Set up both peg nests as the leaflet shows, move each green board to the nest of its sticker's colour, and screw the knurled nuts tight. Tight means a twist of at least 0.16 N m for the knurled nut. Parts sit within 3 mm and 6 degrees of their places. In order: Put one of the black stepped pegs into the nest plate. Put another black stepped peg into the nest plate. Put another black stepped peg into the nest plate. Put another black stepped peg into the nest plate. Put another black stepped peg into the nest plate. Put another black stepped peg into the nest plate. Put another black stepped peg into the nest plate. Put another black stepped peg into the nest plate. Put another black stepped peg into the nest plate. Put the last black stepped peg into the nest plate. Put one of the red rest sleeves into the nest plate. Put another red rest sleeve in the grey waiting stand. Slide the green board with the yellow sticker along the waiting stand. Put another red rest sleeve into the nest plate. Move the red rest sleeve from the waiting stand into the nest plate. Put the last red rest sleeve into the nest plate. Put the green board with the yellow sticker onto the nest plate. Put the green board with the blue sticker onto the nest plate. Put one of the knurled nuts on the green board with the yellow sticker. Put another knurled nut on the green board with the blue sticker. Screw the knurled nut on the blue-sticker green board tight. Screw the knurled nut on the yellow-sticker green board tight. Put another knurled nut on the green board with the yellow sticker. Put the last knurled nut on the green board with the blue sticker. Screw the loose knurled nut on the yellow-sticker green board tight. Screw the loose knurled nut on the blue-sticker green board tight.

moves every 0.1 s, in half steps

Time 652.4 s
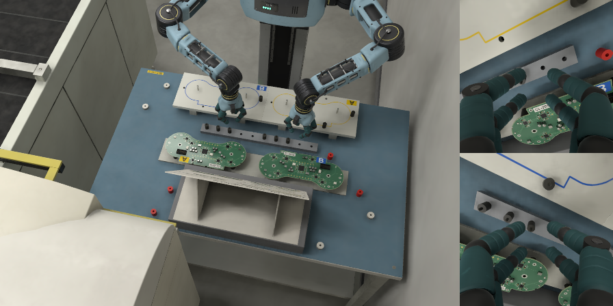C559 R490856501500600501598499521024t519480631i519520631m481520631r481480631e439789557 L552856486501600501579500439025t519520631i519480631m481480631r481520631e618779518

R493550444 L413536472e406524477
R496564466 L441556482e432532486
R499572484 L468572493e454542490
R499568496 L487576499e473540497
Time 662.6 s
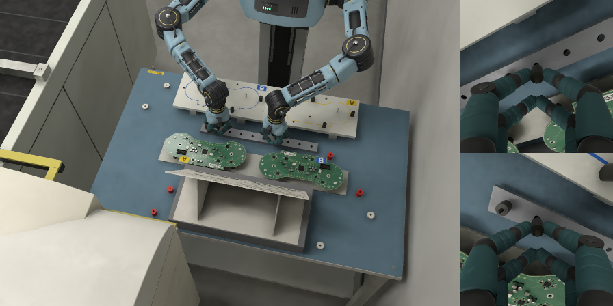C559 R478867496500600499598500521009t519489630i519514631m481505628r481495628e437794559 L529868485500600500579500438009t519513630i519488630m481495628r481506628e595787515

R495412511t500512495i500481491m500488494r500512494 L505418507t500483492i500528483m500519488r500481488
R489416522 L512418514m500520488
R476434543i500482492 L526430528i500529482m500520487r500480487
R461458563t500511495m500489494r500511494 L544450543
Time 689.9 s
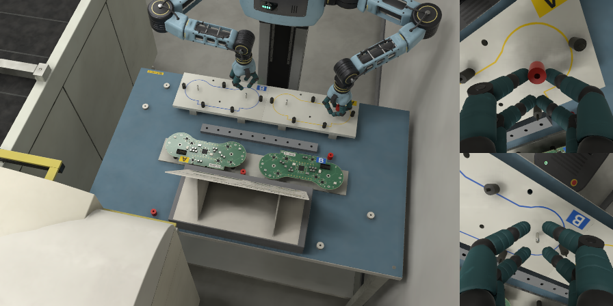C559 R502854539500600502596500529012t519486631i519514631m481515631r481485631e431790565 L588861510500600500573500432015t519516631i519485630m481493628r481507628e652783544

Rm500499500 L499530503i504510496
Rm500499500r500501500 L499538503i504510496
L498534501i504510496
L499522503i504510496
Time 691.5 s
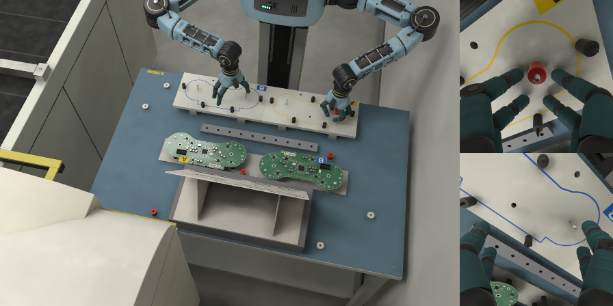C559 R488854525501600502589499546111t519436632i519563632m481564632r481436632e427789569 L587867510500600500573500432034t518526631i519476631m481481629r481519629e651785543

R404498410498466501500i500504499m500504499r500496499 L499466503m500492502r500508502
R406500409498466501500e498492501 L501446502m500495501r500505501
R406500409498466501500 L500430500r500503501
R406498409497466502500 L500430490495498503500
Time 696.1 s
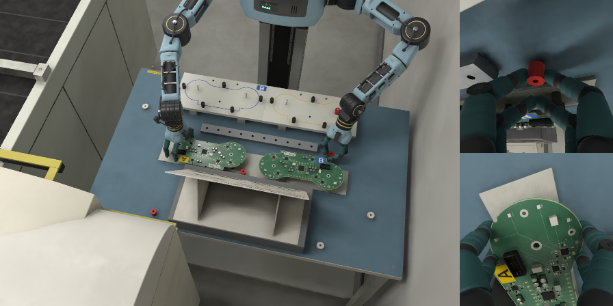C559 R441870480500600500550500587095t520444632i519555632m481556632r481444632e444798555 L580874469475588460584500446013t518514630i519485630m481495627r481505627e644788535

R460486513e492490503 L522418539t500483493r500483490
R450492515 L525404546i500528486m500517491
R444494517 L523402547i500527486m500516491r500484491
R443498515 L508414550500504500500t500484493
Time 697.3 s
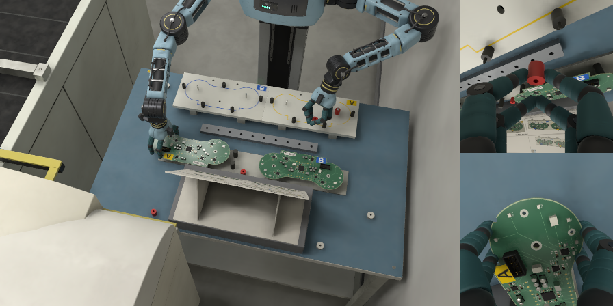C559 R427871483500600500550500587095t520445632i519555632m481556632r481444632e442798557 L562852494469588465575500434014t518514630i519485630m481494627r481505627e648782539

L376500581500522500500
L376500581501522502500
L376498581501524502500t500486494i500524488m500513493e402492429
L377498579501524502500e391494434
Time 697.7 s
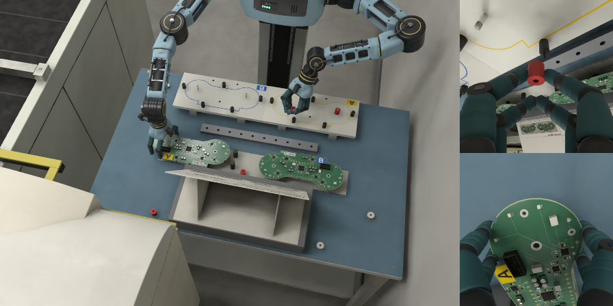C559 R427871483500600500550500587095t520445632i519555632m481556632r481444632e442798557 L542852506466589469567500426014t518514630i519485630m481494627r481505627e634781527

L376498578501522502500e383496440
L376498578500522500500e373500446
R502498503t498525501i501459499m501459499r501541499 L376498581499522503500e373504456
Ri501459499m501459499r501541499 L377498579499522503500
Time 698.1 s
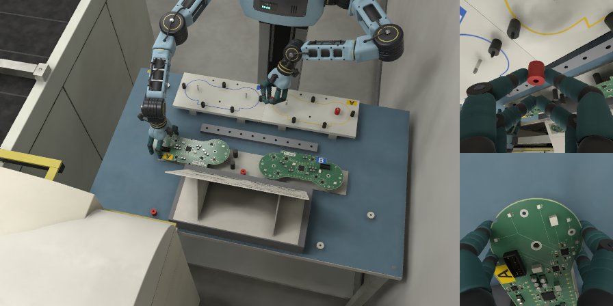C559 R427871483500600500550500587095t519445632i519556632m481556632r481444632e441798557 L523852518462589473558499418014t518514630i519485630m481494627r481505627e615780518

Ri501459499m501459499r501541499 L380498580499522503500
Rt499525502i501459499m501459499r501541499 L391498570501520502500
Ri501459499m501459499r501541499 L408498561501518502500
Ri501459499m501459499r501541499 L439498542
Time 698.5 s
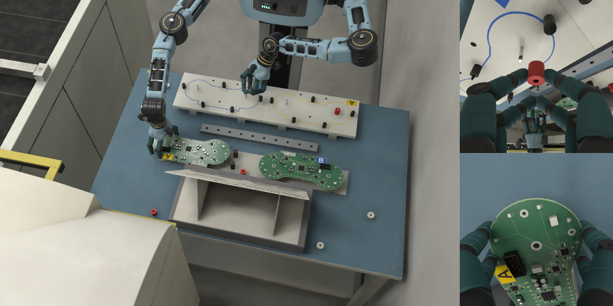C559 R427871483500600500550500587095t519444632i519555632m481556632r481444632e442798557 L505852530460589477548500413014t518514630i519485630m481494627r481505627e596782515

Ri501459499m501459499r501541499
Ri501459499m501459499r501541499
Ri501459499m501459499r501541499
Ri501459499m501459499r501541499
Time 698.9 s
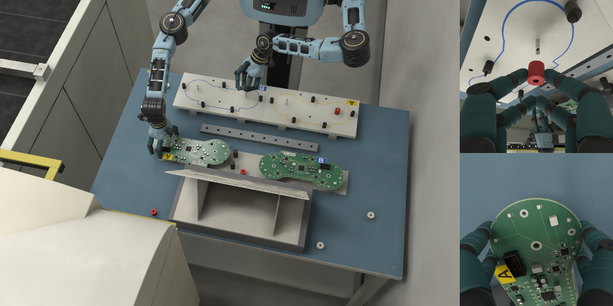C559 R427871483500600500550500587095t519444632i519555632m481556632r481444632e442798557 L501852532458588479546500411014t518514630i519485630m481494627r481505627e591783515

Ri501459499m501459499r501541499
Ri501459499m501459499r501541499
Ri501459499m501459499r501541499
Ri501459499m501459499r501541499 L504500499
Ri501459499m501459499r501541499
Ri501459499m501459499r501541499
Ri501459499m501459499r501541499
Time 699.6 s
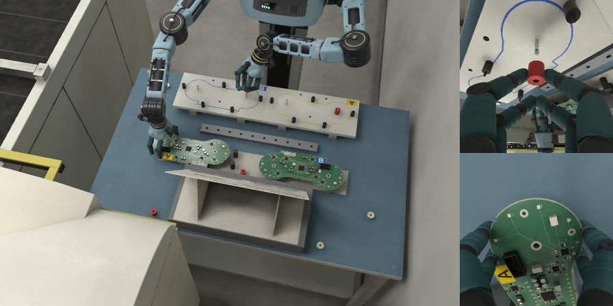C559 R427871483500600500550500587095t519444632i519555632m481556632r481444632e442798557 L501852532458588479546500411014t518514630i519485630m481494627r481505627e592783515

Ri501459499m501459499r501541499
Ri501459499m501459499r501541499
Ri501459499m501459499r501541499 Li501525488
Ri501459499m501459499r501541499
Ri501459499m502459499r502541499 L504508502
Ri502459499m502459499r502541499 L504524502
Ri502459499m502459499r502541499 L504536502
Ri502459499m502459499r502541499 L504538502499502498500
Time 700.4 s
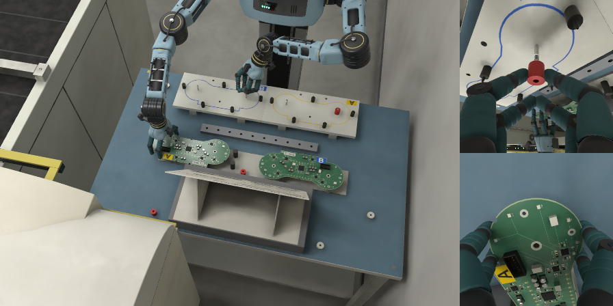C559 R427871483500600500550500587095t519444632i519555632m481556632r481444632e442798557 L501855532458588479546500411014t518514630i519485630m481494627r481505627e592784515

Ri502459499m502459499r502541499 L501530502
Ri502459499m502459499r502541499
Ri502459499m502459499r502541499 L501508502
Ri502459499m502459499r502541499 Li501525488
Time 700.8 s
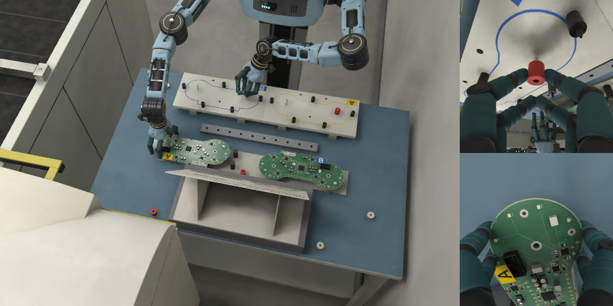C559 R427871483500600500550500587095t519444632i519555632m481556632r481444632e442798557 L501858532459589479545500411014t518514630i519485630m481494627r481505627e591786515

Ri502459499m502459499r502541499 Li501525488
Ri502459499m502459499r502541499 Li501525488
Ri502459499m502459499r502541499 Li501525488
Ri502459499m502459499r502541499 L504506502i501525488
Ri502459499m502459499r502541499 L503518501i501525488
Ri502460499m502459499r502541499 L503530501t500486495i501525488
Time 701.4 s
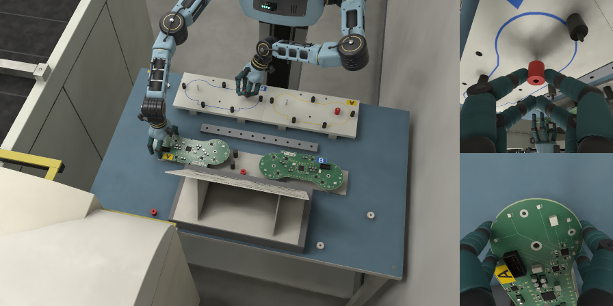C559 R427871483500600500550500587095t519444632i519555632m481556632r481444632e442798557 L501860532459589479545500411014t518514630i519485630m481494627r481505627e591787515

Ri502460499m502459499r502541499 L501538502i501525488
Ri502459499m502459499r502541499 L501534502i501525487
Ri502459499m502459499r502541499 Li502524488r500487493
Ri502460499m502459499r502541499 L504510502i502523489m500512494
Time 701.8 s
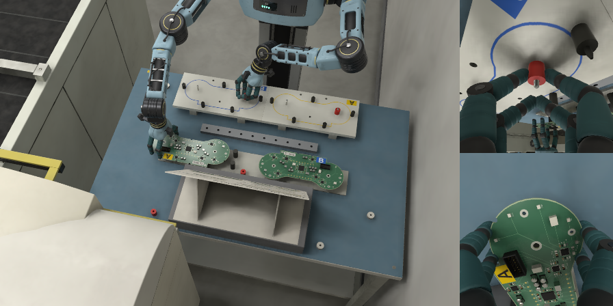C559 R427871483500600500550500587095t519444632i519555632m481556632r481444632e442798557 L501865532459589479545500411014t518515630i519485630m481494627r481505627e590790516

Ri502460499m502459499r502541499 Lt500487495i502522490r500488494
Ri502460499m502459499r502541499 Li502522490m500511495r500489494
Ri502460499m502459499r502541499 L503504501i502521490
Ri502460499m502459499r502541499 Li502521490
Rt499513502i501479502m501479502r501521502 Lt500494498i501511496m500505497r500494497
Rt500501500i500501500m500501500r500501500 L503502501t500501500i500501500m500500499r500499500
R502496503t500498500i500502500m500502500r500498500 Lt500502500i500498500m500498500r500502500
Rt500496500i500503500m500503500r500496500 Lt500504500i500496500m500496500r500504500
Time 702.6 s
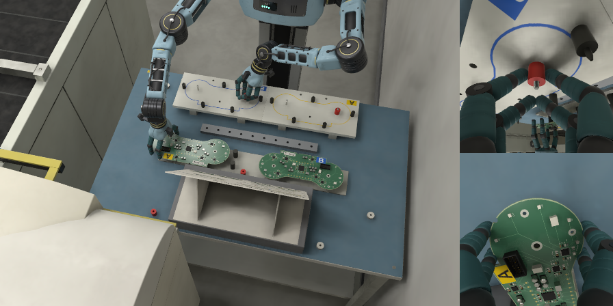C559 R427871484500600500550500587101t519442632i519559632m481559632r481442632e442798557 L501865532459589479545500411018t518517631i519483631m481492628r481507628e590790516

Rt500493500i500505500m500505500r500494500 Lt500506500i500493500m500491501r500511501
Rt500492500i500507500m500506500r500493500 Lt500506500i500493500m500489502r500512502
Rt500495500 Lt500503501i500496501m500490503r500511503
Rr500497499 Lt500501500m500493502r500508502
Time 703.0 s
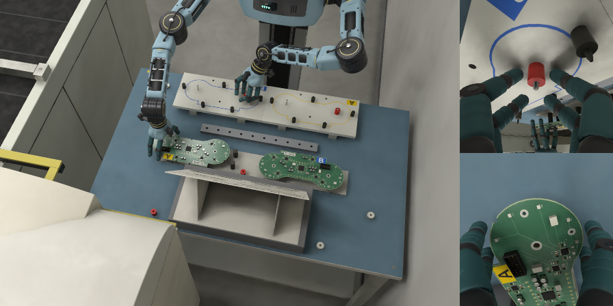C559 R427871484500600500550500587112t519434632i519566632m481565632r481434632e441798557 L501865532459589479545500411030t518523631i519477631m481481630r481519630e590791516

Ri500501499 Lm500495501
Rt500500499 Lm500497501
R502494503 L501498502
R502492503 L501496502
R502482503m500500499 L501492502e497490499
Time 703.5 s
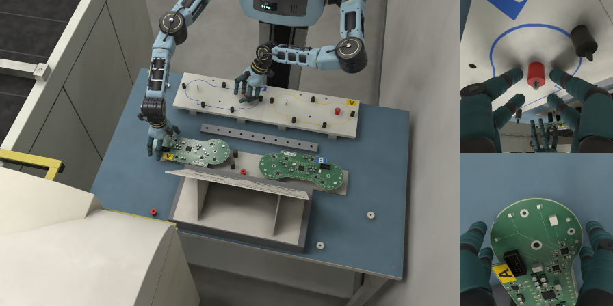C559 R427870483500600500550500587112t519434631i519566631m481566632r481434631e441798557 L501865532459589479545500411030t518523631i519477631m481478631r481522631e590790516

R504470502 L502484503
R504450502 L504466502
R502428503 L504444502
R503416505 L503430501
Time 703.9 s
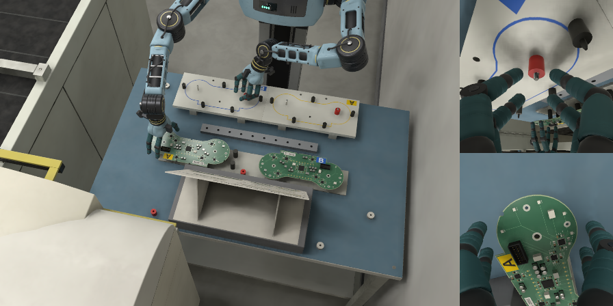C559 R427864483500600500550500587112t519434631i519566631m481566631r481434631e439795558 L501861532459589479545500411030t518523631i519477631m481477631r481522631e591787515

R503414505 L501428502
R503430505 L501442502
R502456503 L501462502
R502478503
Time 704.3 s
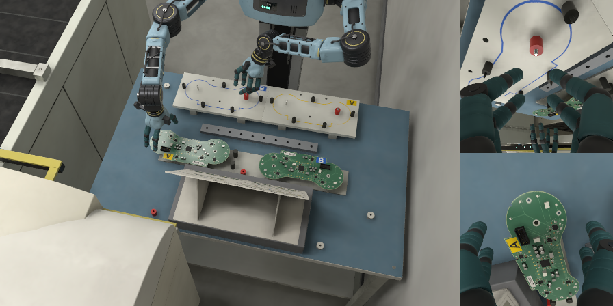C559 R427853484500600500550500587112t519434631i519566631m481566631r481434631e436790560 L501851532459588479545499411030t518523631i519477631m481478631r481522631e592782515

hold
hold
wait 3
R504498502
R507498503
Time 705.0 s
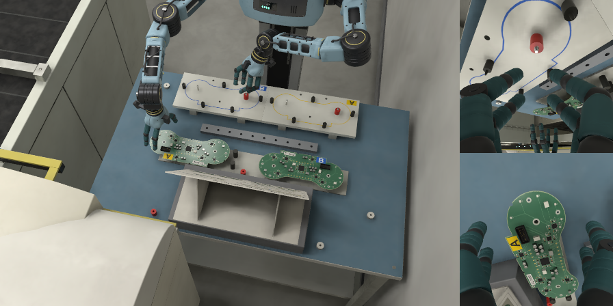C559 R427852484500600500550500587112t519434631i519566631m481566631r481434631e436790560 L501850532459589479545500411030t518523631i519477631m481478631r481522631e592782515

hold
hold
hold
hold
R505500494491522497500t500513500i500487500m500487500r500512500e495496503 L508502487508488494500
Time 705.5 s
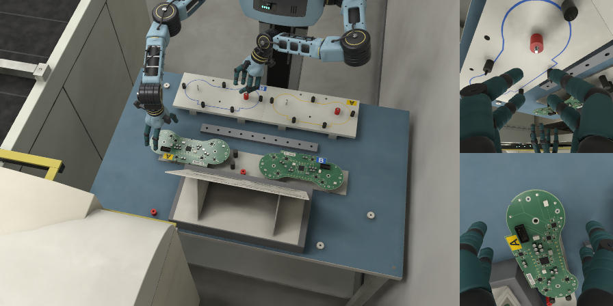C559 R427852484500600500550500587112t519434631i519566631m481566631r481434631e436790560 L501850532459589479545500411030t518523631i519477631m481478631r481522631e592782515

R509500484483546492500 L514504471517476486500
R511500478475566488500t500512500i500488500m500488500r500511500 L518504456526464477500
R512502475472572488500t500512500i500489500m500489500r500511500 L521506446531456474500
R512502475469576487500t500512500i500488500m500488500r500511500 L522506444534452472500
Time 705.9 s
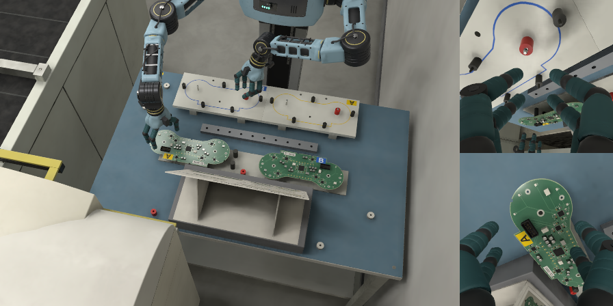C559 R428852480503599489572506569086t519450631i519552631m481551631r481448631e433790563 L503851526470594483559504419030t518523631i519477631m481478631r481522631e591782515

R513502474469576487500t500512500i500489500m500488500r500511500 L524506443536452471500
R516502474468576485500t500512500i500489500m500488500r500511500 L525506441537452469500
R516502474470576484500t500512500i500489500m500488500r500511500e481506522 L525506441537452469500
R516502474470576484500t500511500i500489500m500488500r500511500e485502517 L525506441534452469500
